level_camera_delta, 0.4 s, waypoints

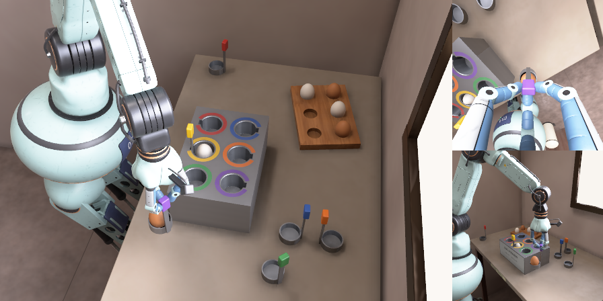R -137 858 625, 0 100 1, -97 0 -25, 12, tips 0 -17 146, 16 11 146, -4 3 145. Base. Camera 1088, 0 75 66, 100 1 0

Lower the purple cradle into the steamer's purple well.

R585454558502446501488t500516492i481486489m516491488 B500500500
